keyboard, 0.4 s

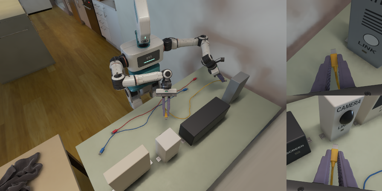R 86 810 567, -5 74 -67, -100 -1 6, 16. L 586 862 920, 65 76 -7, -11 0 -99, 16. Base. Camera 964, -6 74 67, 100 8 0

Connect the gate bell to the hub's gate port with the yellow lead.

R> d68 r6 w49 q16 x16 L> a11 r6 s5 e16 x16
